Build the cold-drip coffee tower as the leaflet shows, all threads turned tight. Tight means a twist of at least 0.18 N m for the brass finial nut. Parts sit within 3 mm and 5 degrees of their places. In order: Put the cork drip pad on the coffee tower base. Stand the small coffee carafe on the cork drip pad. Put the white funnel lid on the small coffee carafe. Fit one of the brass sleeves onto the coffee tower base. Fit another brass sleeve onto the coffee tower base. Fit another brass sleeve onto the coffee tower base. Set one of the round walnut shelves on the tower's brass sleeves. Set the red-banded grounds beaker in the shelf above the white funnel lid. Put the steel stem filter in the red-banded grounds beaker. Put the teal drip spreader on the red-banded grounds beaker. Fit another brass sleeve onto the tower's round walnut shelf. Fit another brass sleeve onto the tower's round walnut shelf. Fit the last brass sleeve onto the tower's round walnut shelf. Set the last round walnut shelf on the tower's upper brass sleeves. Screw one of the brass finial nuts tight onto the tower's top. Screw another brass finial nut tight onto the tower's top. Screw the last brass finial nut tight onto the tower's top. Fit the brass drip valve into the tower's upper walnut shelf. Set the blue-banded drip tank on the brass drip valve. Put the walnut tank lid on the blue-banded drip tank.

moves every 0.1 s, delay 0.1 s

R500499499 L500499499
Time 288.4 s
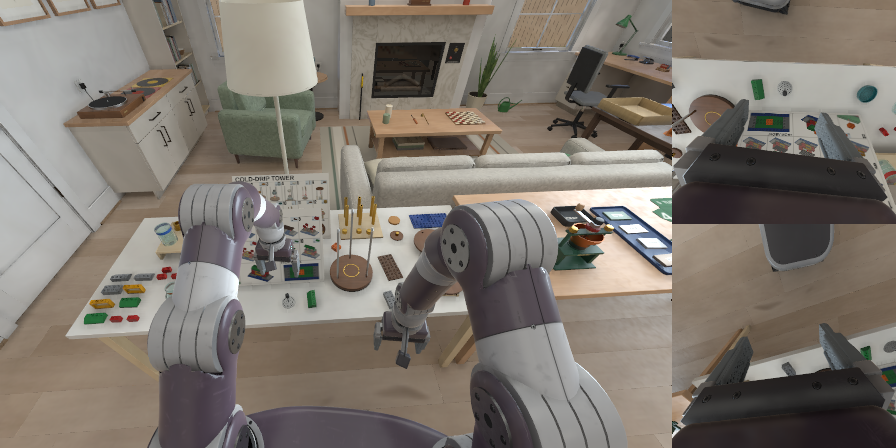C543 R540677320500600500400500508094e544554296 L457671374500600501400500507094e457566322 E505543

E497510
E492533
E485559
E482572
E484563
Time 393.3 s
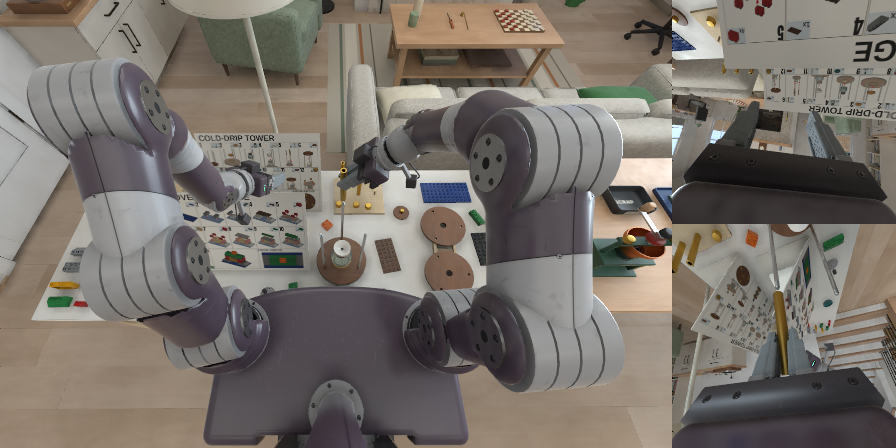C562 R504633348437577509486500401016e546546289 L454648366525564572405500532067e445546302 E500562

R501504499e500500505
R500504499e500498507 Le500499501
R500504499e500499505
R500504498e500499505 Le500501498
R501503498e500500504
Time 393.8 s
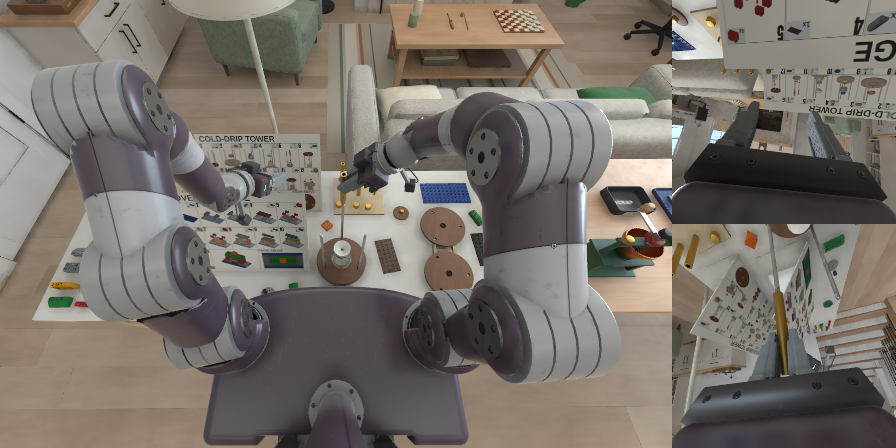C562 R504637348436576509486500401016e546547291 L454649366525564572405501532067e445546302 E500562

R501503499e500500505 Le500500498
Re500500503
R500500499
hold
hold
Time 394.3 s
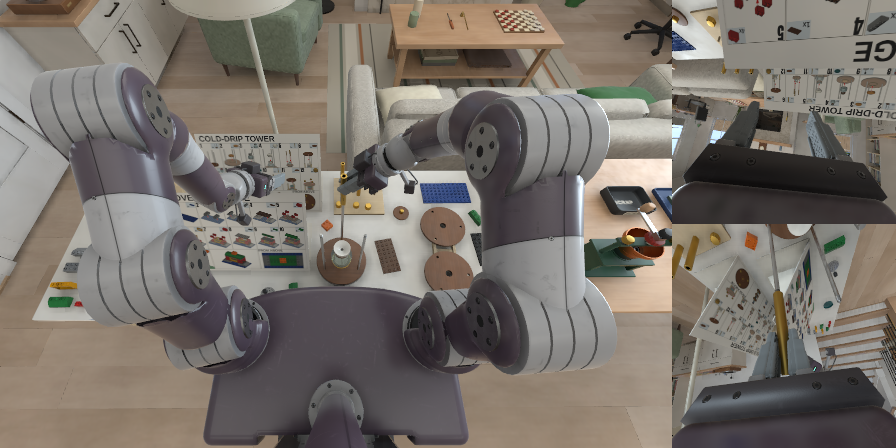C562 R505638348436576509486500401016e546547292 L454649366525564572405500532067e445546301 E500562

R501508499 Le501502495
R501519499e499510510
R500529499e499514517
R500534499e498516521
R500540498
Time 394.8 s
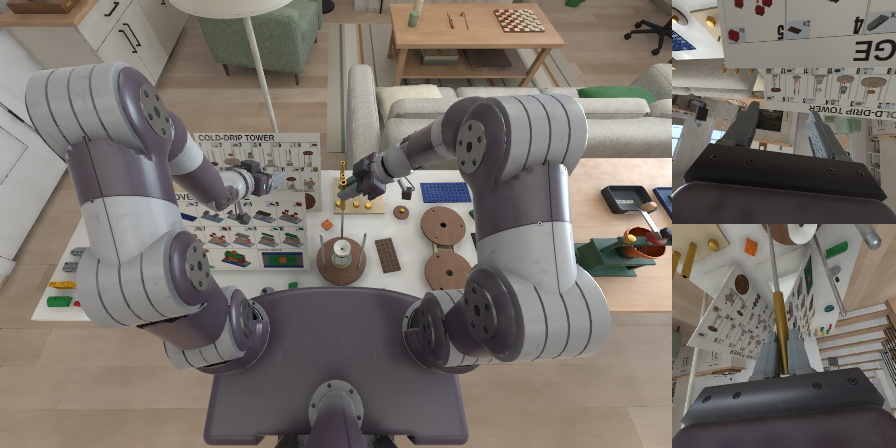C562 R504647348436576509487500401016e546549297 L454648366525564572405500532067e445545300 E500562

R500541498
R500541498
R500542498
R499542498
R499542498
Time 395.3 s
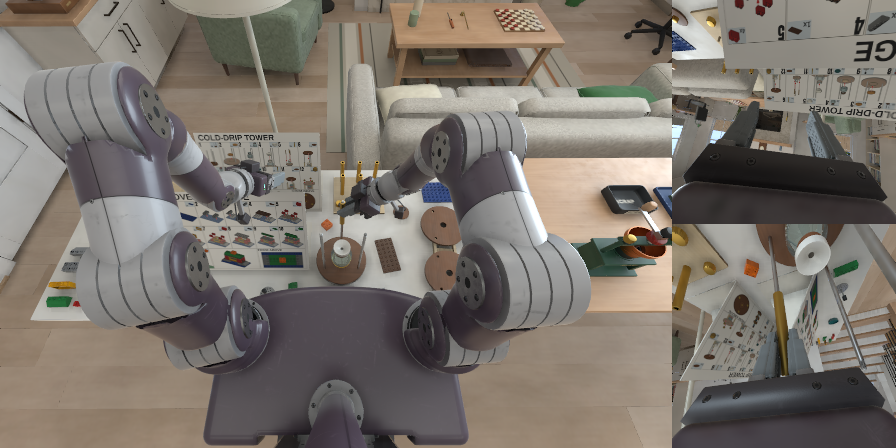C562 R504671348436576509486500401016e544567309 L454647366525564572405500532067e445545300 E500562

R499542497
R499543497
R499543497
R499541497
R499535497
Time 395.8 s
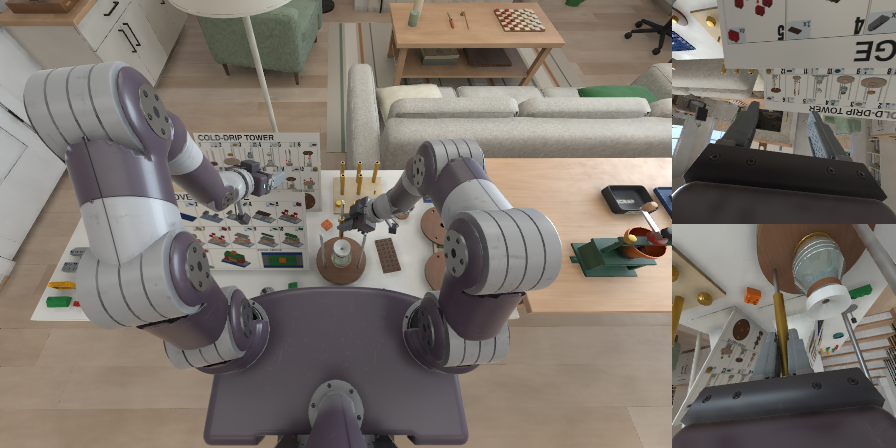C562 R504692348436576509486500401016e544582315 L454648365525564572405500532067e445545300 E500562

R499528497
R499520497
R499513497
R499506497
hold
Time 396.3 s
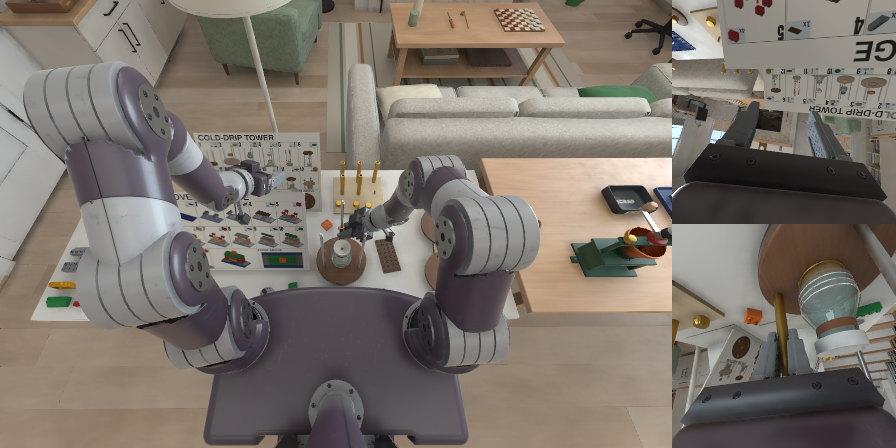C562 R504704348436576509486500401016e544595318 L454648365525564572405500532067e445545300 E500562

hold
hold
R498501497500499500510 L513505501501503500465
R500501497 L528510503501506500500
R511497498 L541515506500509500500
R523493497 L549518507500511500500
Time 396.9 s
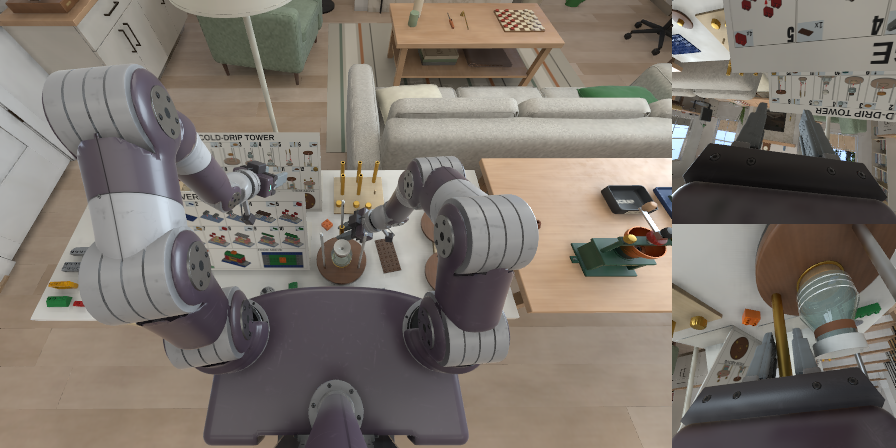C562 R505704347436576509487500401026e545595319 L462651367529564571407500538032e450549305 E500562

R531488497500501500500 L553519507500511500500
R533482499500503501500 L553520507500511500500
R529473505500508502500 L551521508500510500500
R523464511501513503500 L549523511500508500500
R520458514501515503500 L545525515500507500500
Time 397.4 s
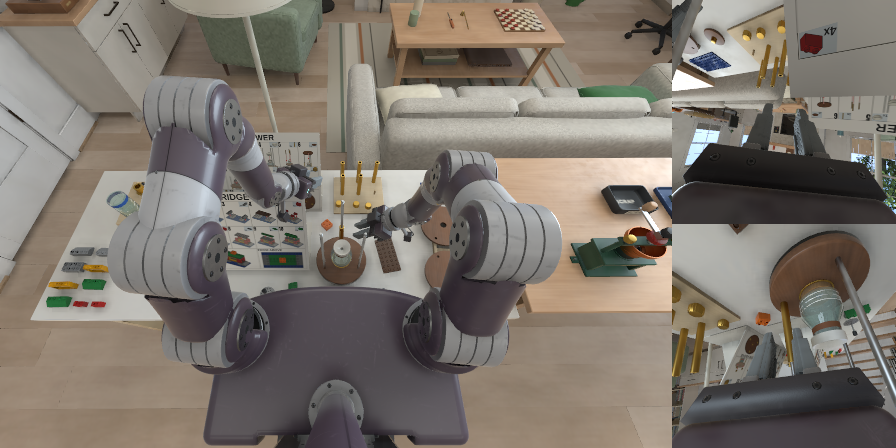C562 R519697347435575513481500402026e554589316 L487661372541564565415500553032e460558313 E500562

R519456515501515503500 L542527518501506500500
R519455516501515504500 L538529522501504500500
R520455516501514504500 L534532526
R520455516502514504500 L530533529
R520455517502515504500 L526533530
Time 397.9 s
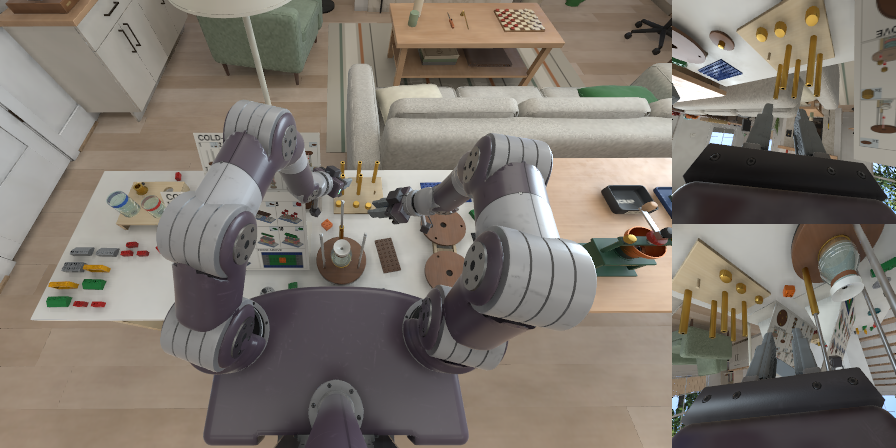C562 R530674356437571532455500411026e559572307 L508676384546564561420499560032e474575323 E500562

R520455516502514504500 L520528526
R520455515502513503500 L515522520
R517462513502511503500 L508512511
R512472509502509502500
R506483505501505501500
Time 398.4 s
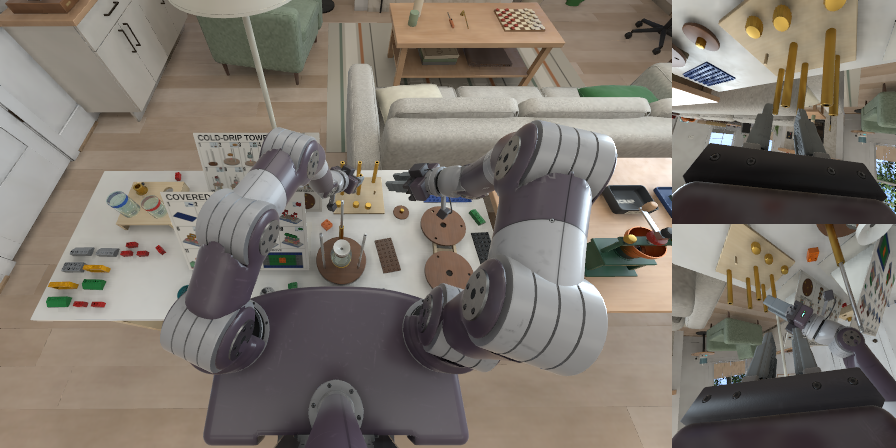C562 R542650364444565551433500426026e560557295 L519690396546564561420500560032e480592329 E500562

hold
Re502498504 Le500501499
hold
L500499499
hold
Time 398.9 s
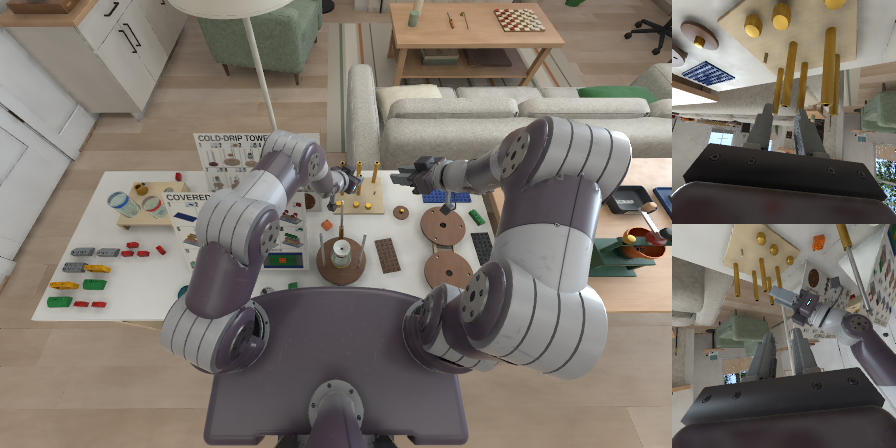C562 R543648365445564553431500428026e561556295 L518691396546564561420499560032e480593329 E500562

hold
hold
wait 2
L499499500
R498499499
hold
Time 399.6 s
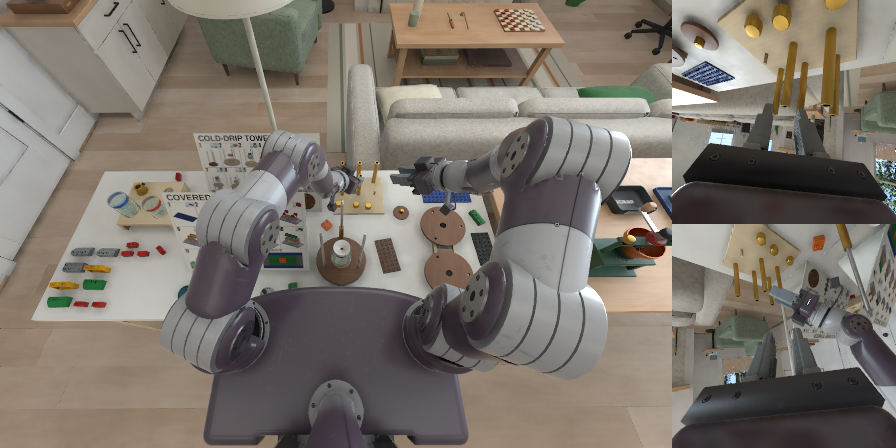C562 R543648365445564553431500428026e561556295 L519691396546564561420499560032e480593329 E500562

L499499499
hold
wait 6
L502507505
L505517510
L506524511
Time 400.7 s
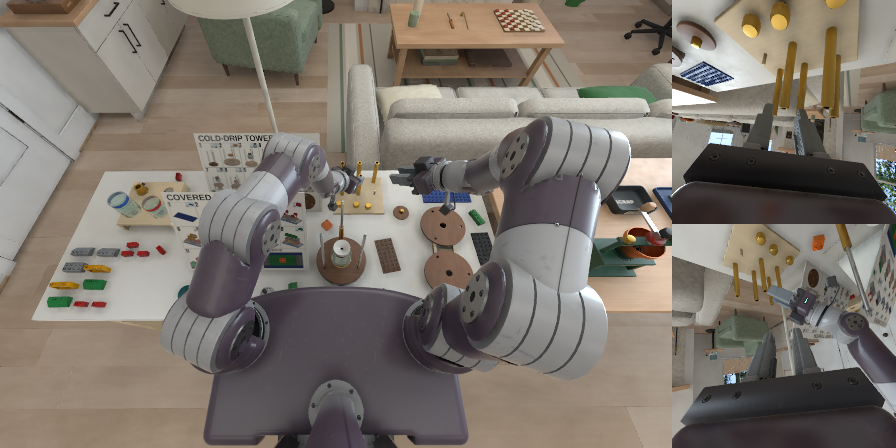C562 R542648366445564553431500428026e560556295 L519693398546564561420499560032e480595330 E500562

L507527510
L507527508
L505522506
L502512503
L500504500
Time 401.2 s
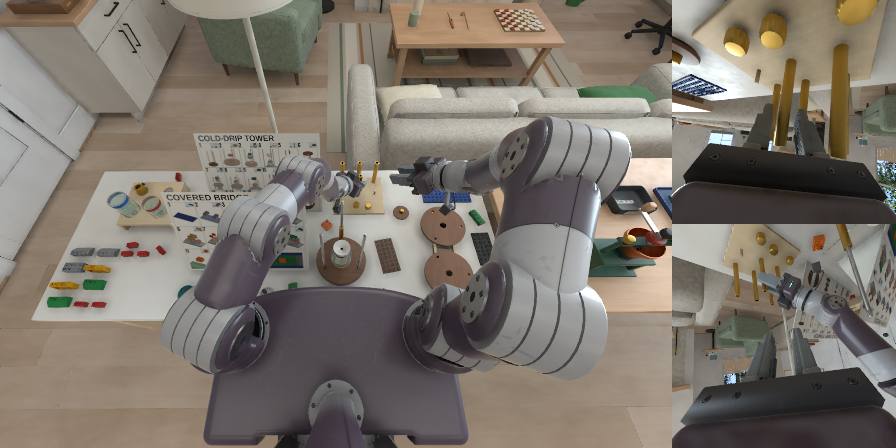C562 R542648365445564553431500428026e560556295 L523707403546564561420499560032e482612331 E500562

hold
hold
R499499499500500500506 L499499500500500499477
hold
L499499499500500500500
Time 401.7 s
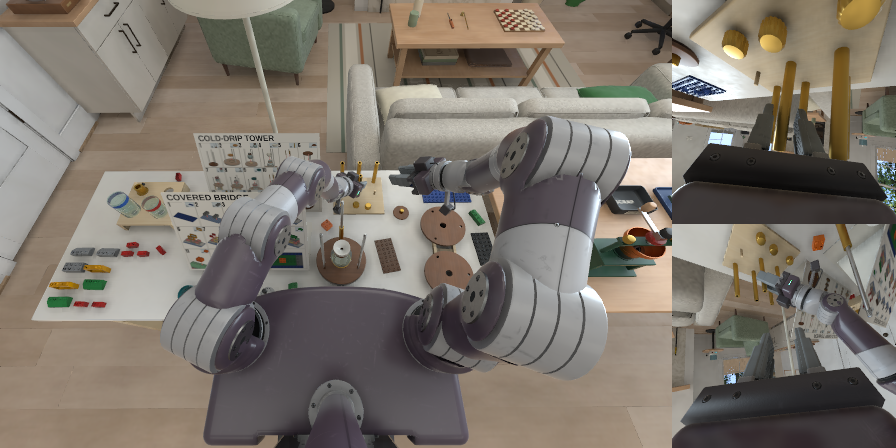C562 R542648365445564553431500428032e560556295 L523707403546564561420500560017e482613331 E500562

hold
hold
hold
L499496499
L499486499
L499473500
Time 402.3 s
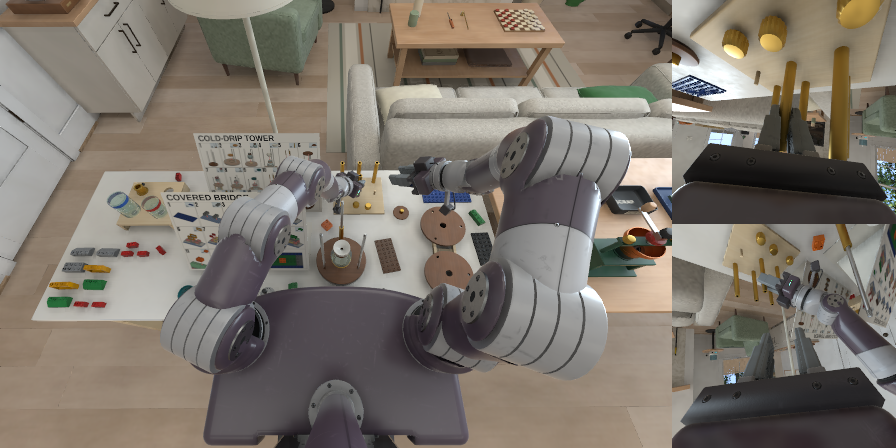C562 R542648365445564553431500428032e560556295 L523705403546564561420500560016e482610331 E500562

L494462503
R498500500 L488457506
R492509507500497500500 L482455509
R485519515500494500500 L478454511
R479528522500492500500 L474456510
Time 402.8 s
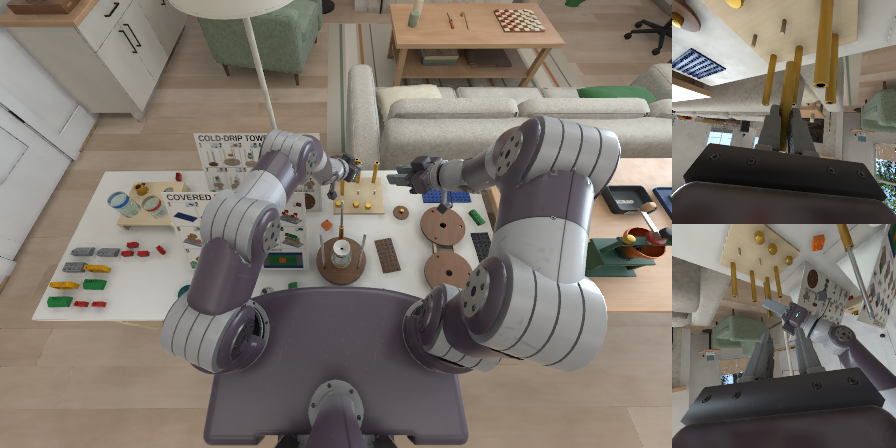C562 R539652369442564550434499425032e561560300 L516684407546564561420500560016e477591332 E500562

R474534527501490500500 L471456506
R473536528501490500500 L468459498
R473536528501491500500 L465461491
R473536528501491499500 L463464485
R473536529501491499500 L462468482
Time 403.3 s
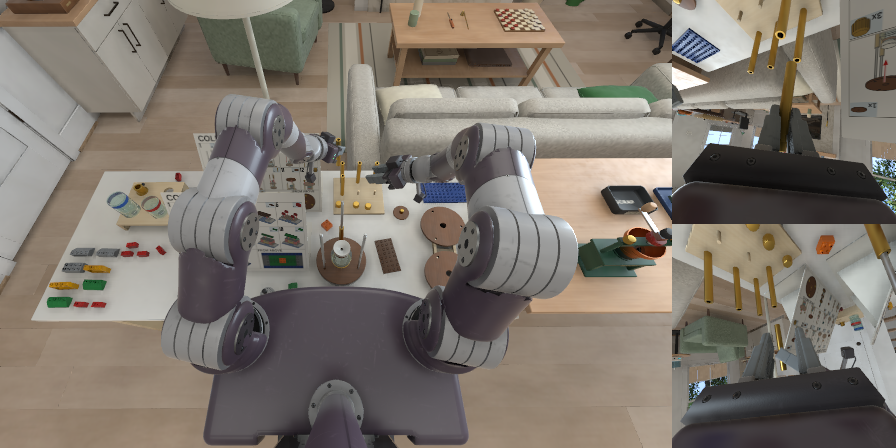C562 R527670383434564540448499415032e558576316 L501664405546564562420500560016e467575328 E500562

R473536529501492500500 L462470480500500500500
R474536529501492500500 L461471478500499500500
R478531525501493500500 L461472477
R483524519501495500500 L461473477499499500500
R491513510 L462472477499498499500
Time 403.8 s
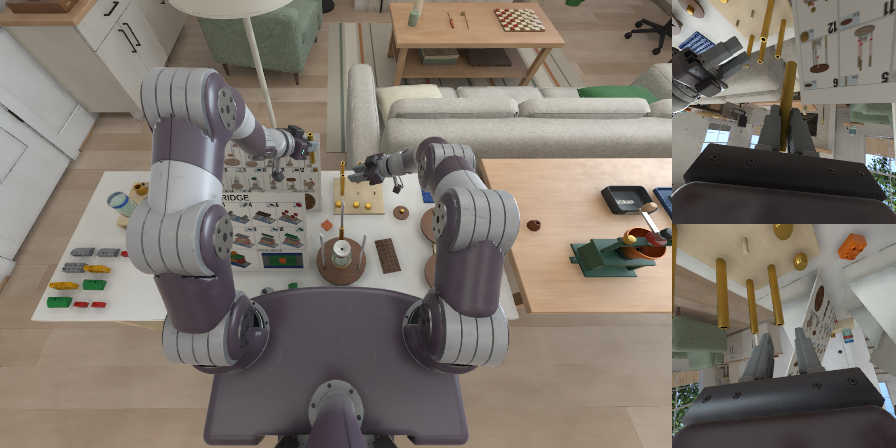C562 R513689398429564528463499407032e552604332 L478648393545564562419500559016e453555316 E500562

L462472477500497500500
R500499500 L461472476500497500500
L462473477500497500500
L468477481500497500500
L475482486
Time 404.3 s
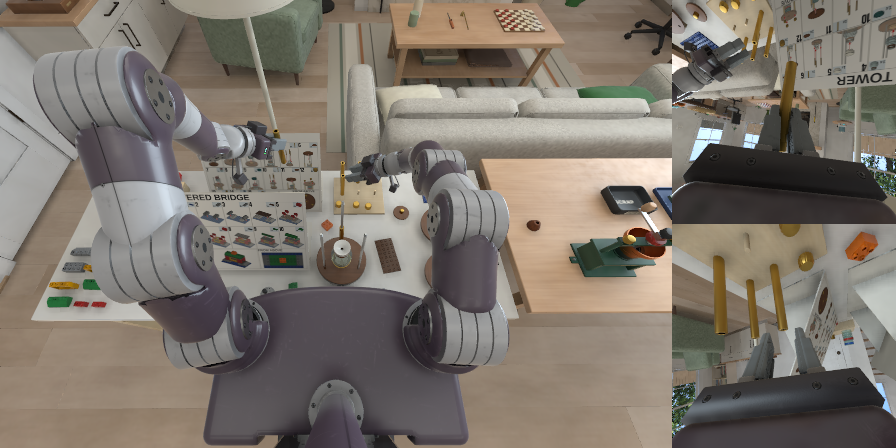C562 R512691399429564529463500407032e552606332 L460635383542564564416500554016e445545305 E500562

L486490492500499500500
hold
L500498499
hold
hold
hold
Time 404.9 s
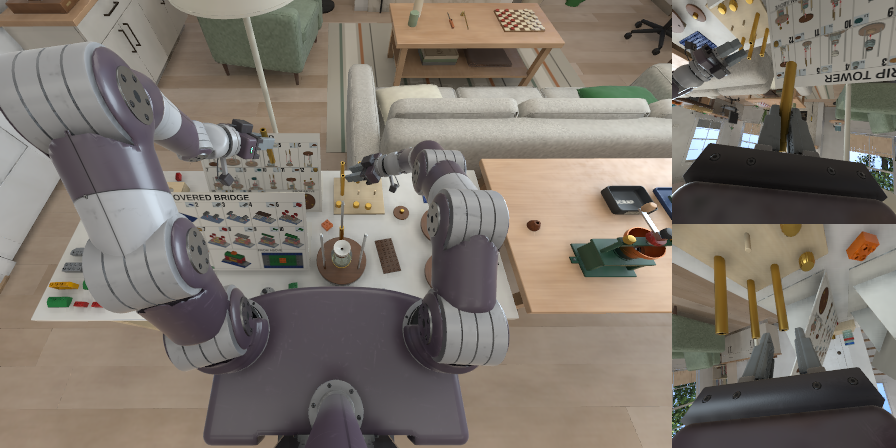C562 R512691399429564529463500407032e552606332 L455632380541564565415500553016e443541299 E500562

hold
hold
R501498499 L501499499
hold
L501498498
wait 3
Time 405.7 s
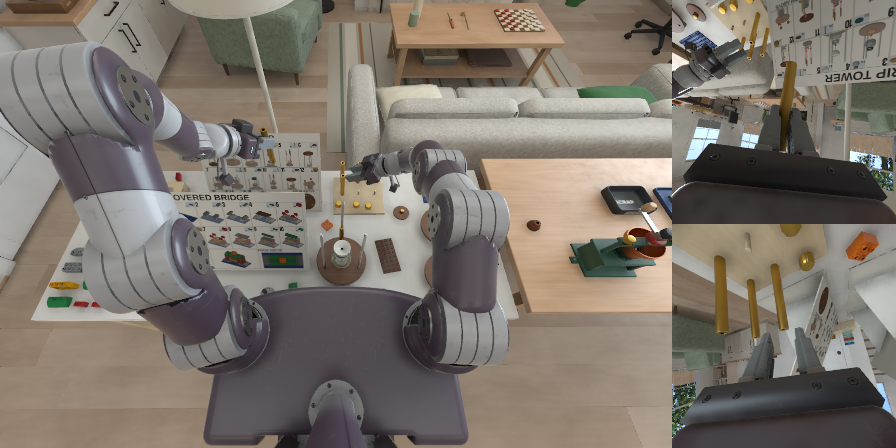C562 R512690399429564529463500407032e552606332 L455632380541564565415500553016e443541299 E500562

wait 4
R496508501
R491518504
R489524505
R488527504500500500500
R489526503
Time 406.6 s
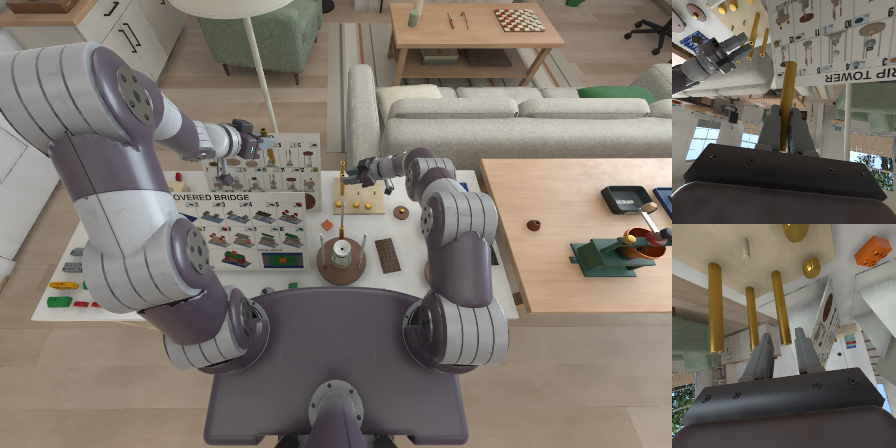C562 R509699401429564528463500407032e550613333 L455632380541564565415500553016e443541299 E500562

R491522502e494524502
R494513501
hold
hold
hold
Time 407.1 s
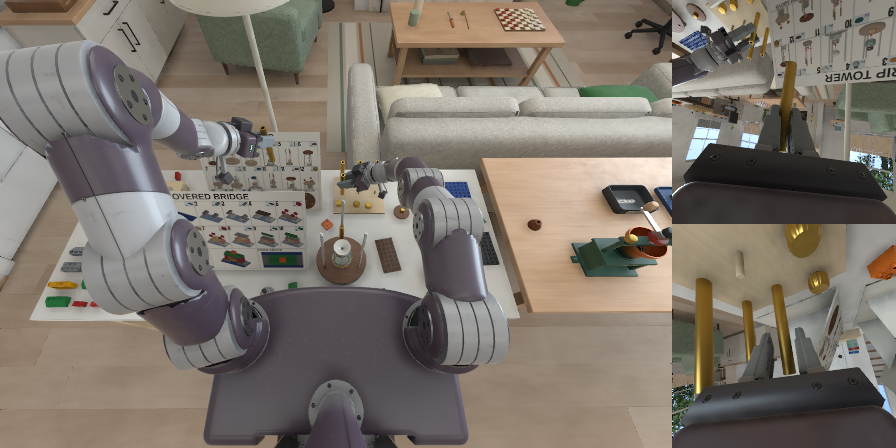C562 R505705403429564528463500407032e548622334 L455631380541564565415500553016e443541298 E500562

R501499499500500500477 L511497503500502500500
L522495508500505500500
L527493510500506500500
R500497499 L524493508501505500500
R500487499 L515495504501503500500
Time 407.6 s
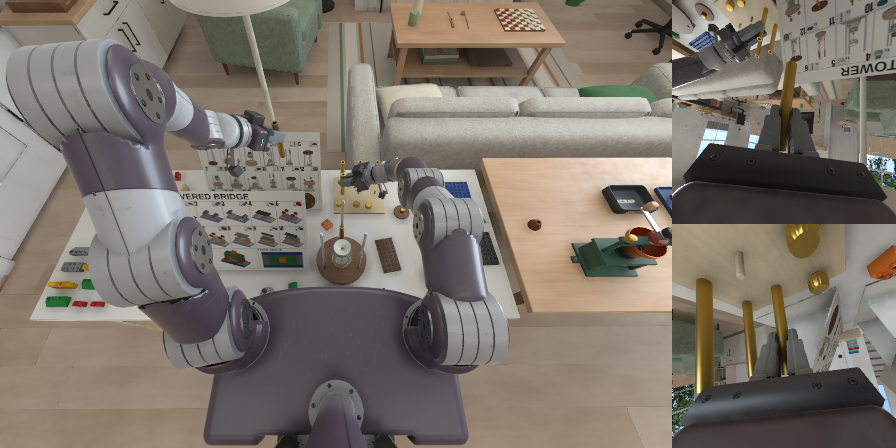C562 R505705403429564528463500407014e548622334 L464629383545565562419500559016e446541300 E500562

R501474499500500500494
R505464496500501500500 L500498498
R510460493500503500500
R517457489500504500500
R522456485500505500500
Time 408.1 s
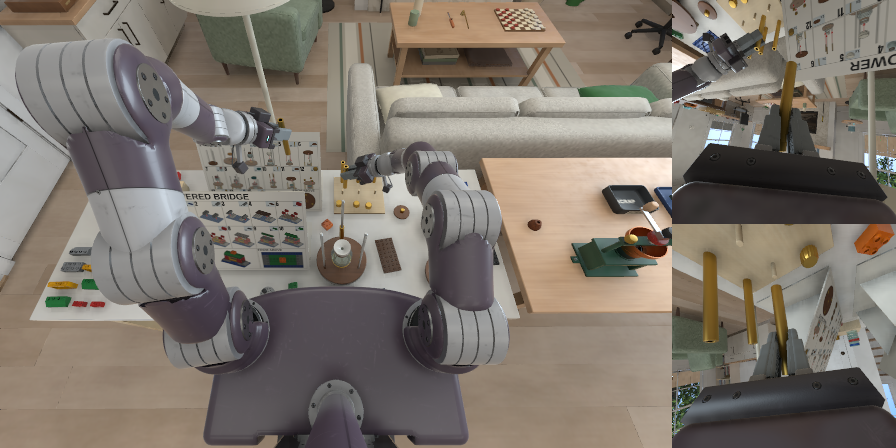C562 R509690401430564531459500409014e549608333 L466628384546564561420500560016e447541301 E500562

R524457484500506500500
R524456484500506500500
R524457485500506500500
R524457485500506500500
R524457484500507500500
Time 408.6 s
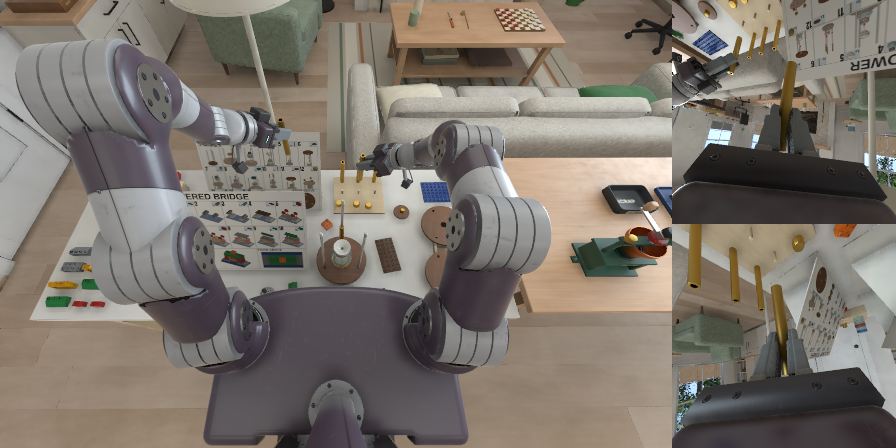C562 R522668393435564540449501414014e554583324 L466628384546564561420500560016e447541301 E500562

R524457484499507501500
R523457485499507501500e508463477 Le500500501
R524457485500507500500
R525457485500507500500
R524459485500507500500
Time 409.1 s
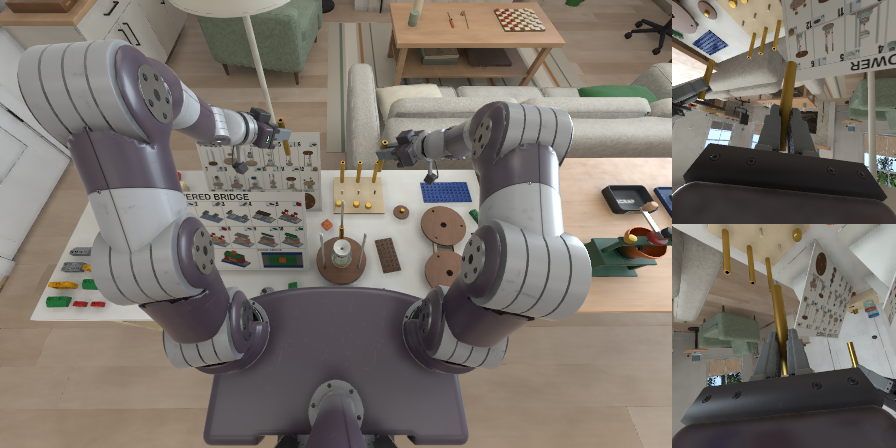C562 R535646385440564548437500422014e558563310 L466629384546564561420500560016e447541301 E500562

R520464487500506500500
R515472490500505500500
R508483494
hold
hold
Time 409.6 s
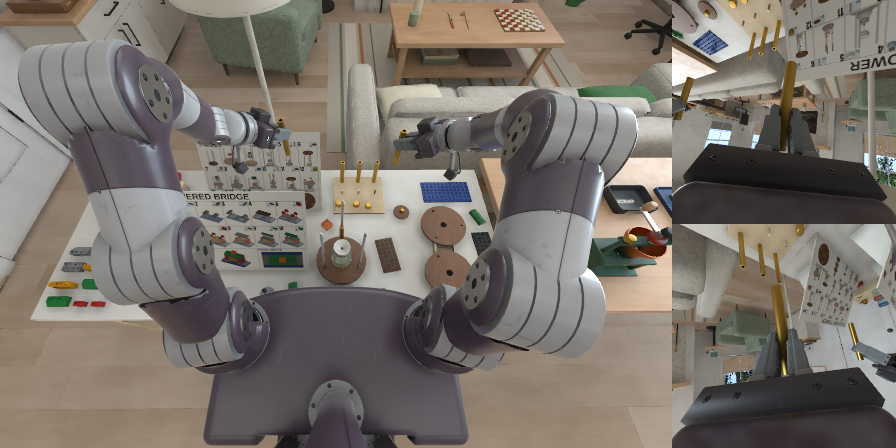C562 R542632380445564553431500428014e560552298 L466629384546564561420500560016e447541302 E500562

hold
R501498499
B494498500
B483494500
B470489499
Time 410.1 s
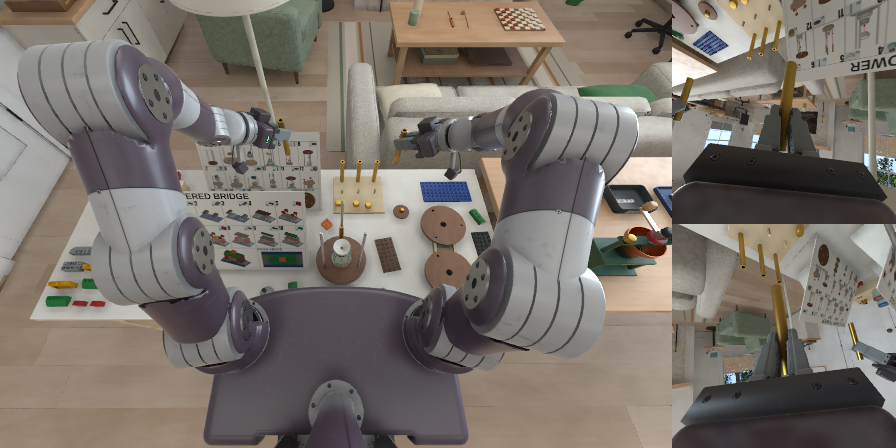C563 R543633380445565553431500428014e560552297 L466629384546564561420500560016e447541301 E500562

B459484499
B451481499
B444479499
B442478498
R499500501 B440478498
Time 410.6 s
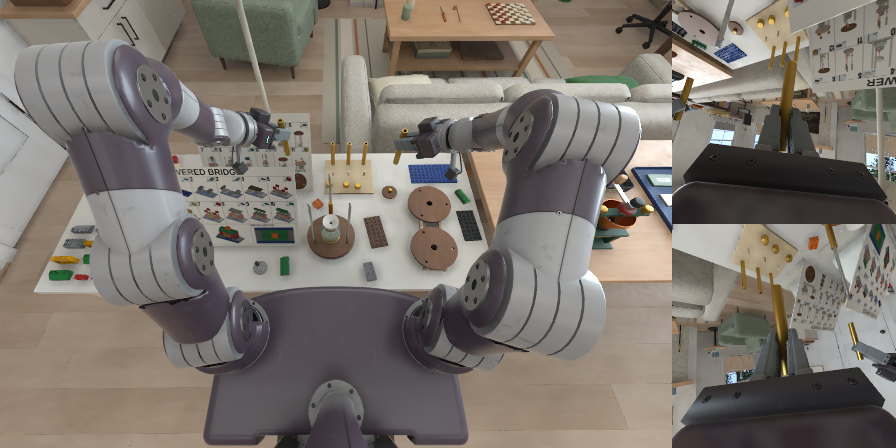C562 R543632380445564553431500428014e558551301 L466628384546564562420500560016e446541304 E500562

B441478499
B446480499
B453482499
B461485499
B473489499
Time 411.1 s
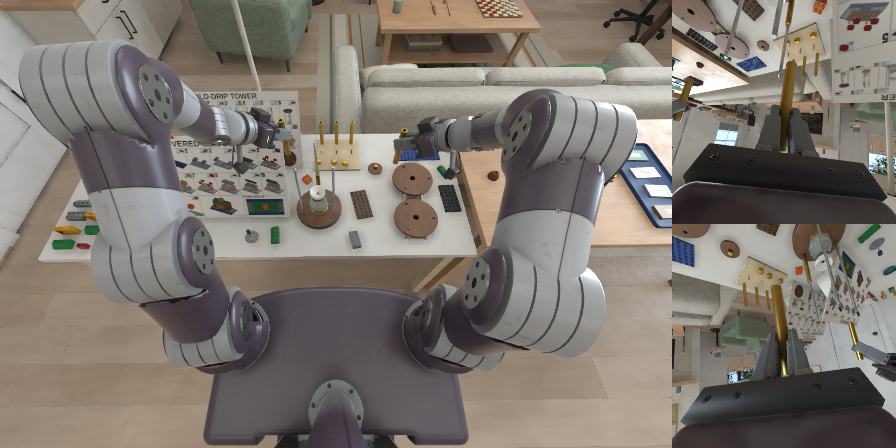C562 R542632381445564553431500428014e559552300 L466628385546564562420500560016e447542303 E500562

B485494499
hold
hold
hold
hold
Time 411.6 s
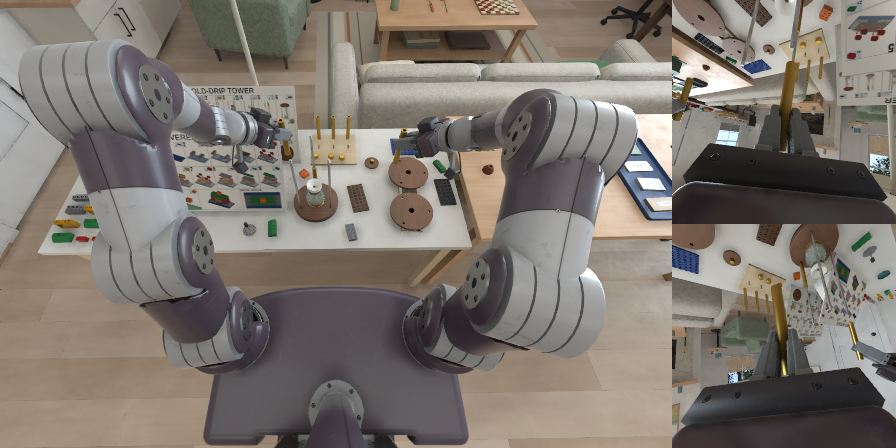C562 R543632381445564553431500428014e560552298 L466629384546564561420500560016e447542301 E500562

hold
hold
hold
hold
L500506500
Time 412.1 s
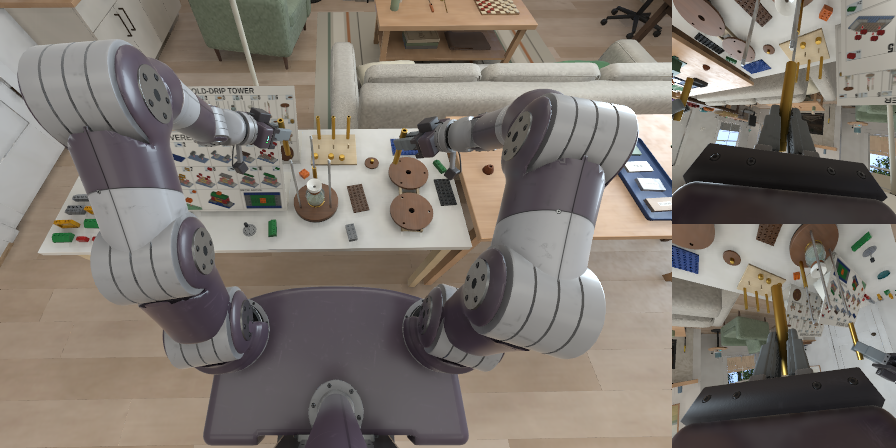C562 R543632381445564553431500428014e559552298 L466629384546564561420500560016e447541302 E500562

L501511499
L501508498
L500502498
hold
hold
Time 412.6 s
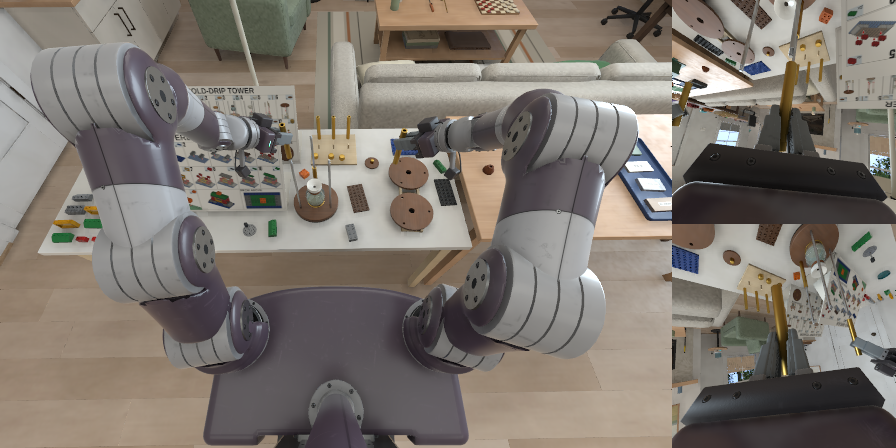C562 R543632380445564553431500428014e560552298 L466632384546564561420500560016e447543303 E500562

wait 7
L501501497
L502503496501500500500
L501503497
L500503498
L500503499
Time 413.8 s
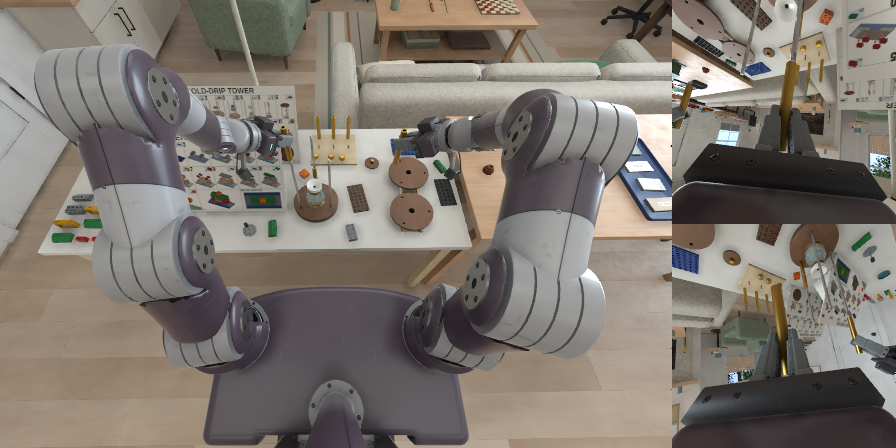C562 R543632381445564553431500428014e560552298 L467634384546564562420500560016e447544304 E500562

L500504499
L500504499
L499503498
hold
hold
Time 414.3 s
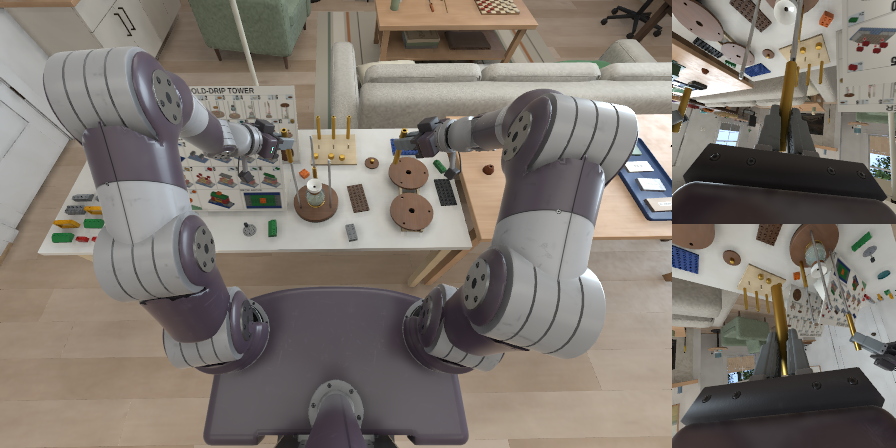C562 R543632380445564553431500428014e560552298 L467636384546564562420500560016e447545305 E500562

L500499499
hold
L500500499
L500508499
L500518498
L500528499
L500535499
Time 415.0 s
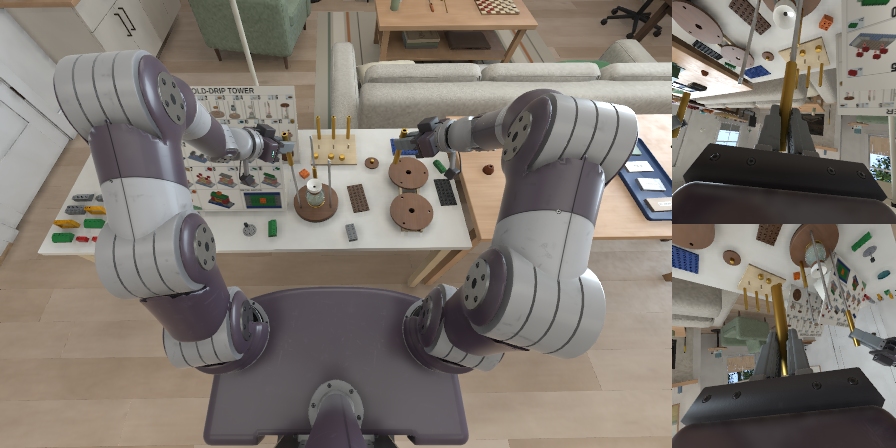C562 R543632381445564553431500428014e560552298 L467642384546564562420499560016e446550310 E500562

L500539498
L499541498
L499542498
L500541498
L500542498
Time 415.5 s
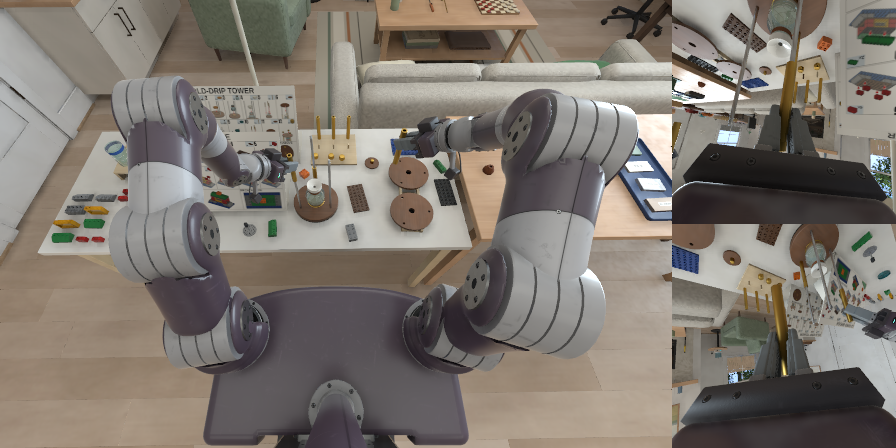C562 R543632380445564553431500428014e560552298 L467662384546563562420500560016e445562319 E500562

L500542498
L499542497
L499542497
L500541498
L500540498
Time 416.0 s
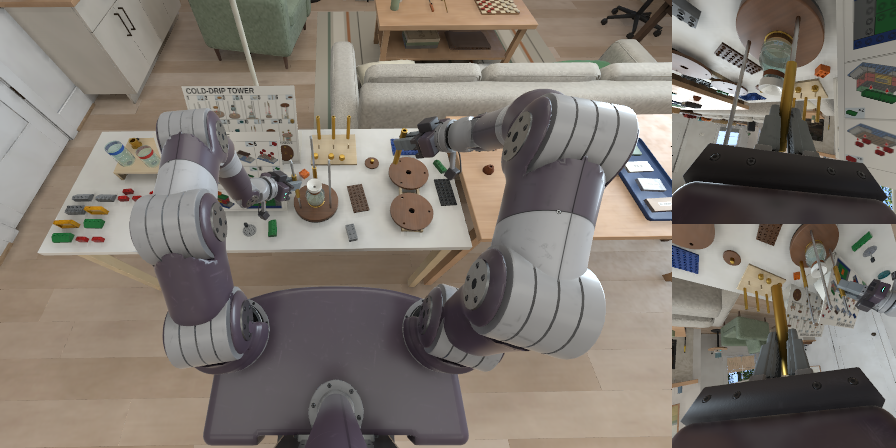C562 R543632380445564553431500428014e560552298 L467685384546563562420500560016e443582328 E500562

L500535498
L500528498
L500519498
L500512498
L500505498
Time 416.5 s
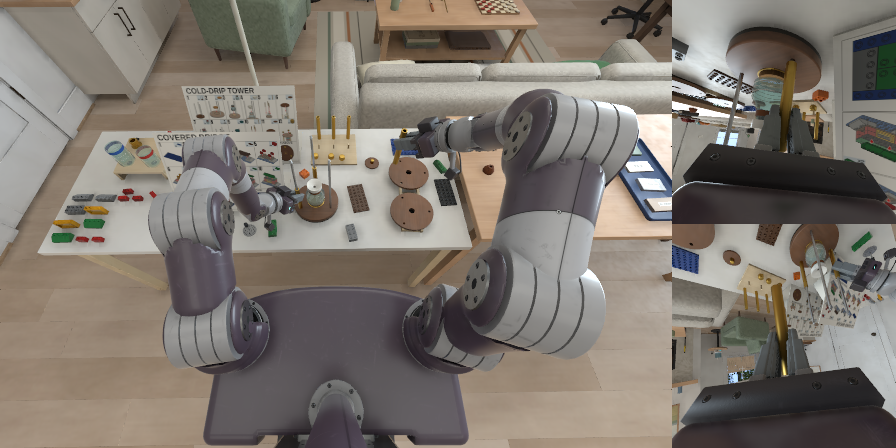C562 R543632380445564553431500428014e560552298 L467702384546563562420500560016e443598332 E500562

hold
hold
hold
R487498500500496500500 L500502498499500501511
R472496501500491500500 L499501496
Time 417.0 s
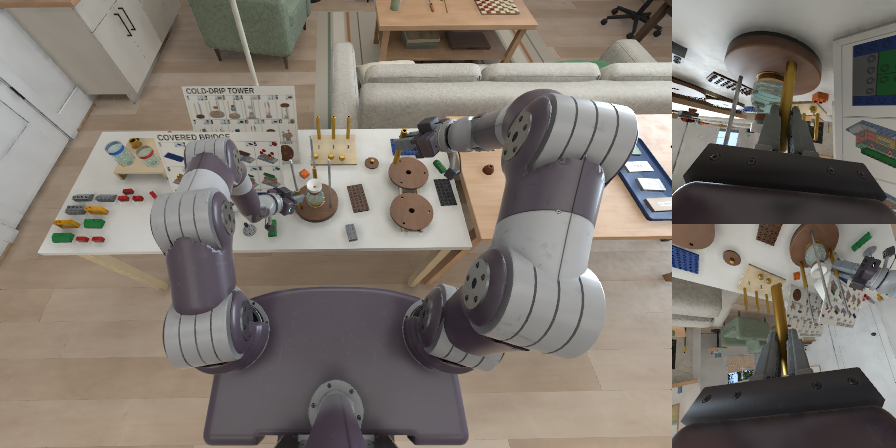C562 R541632381444564552432500426014e559552299 L467704384546564562420500560027e442600332 E500562

R460495503500488500500 L492497489
R453494503500485500500 L484493479
R449493502501484501500 L479488475500498500500
R449493503501484501500 L478485476498494501500
R449493503500485501500 L480481481496489503500
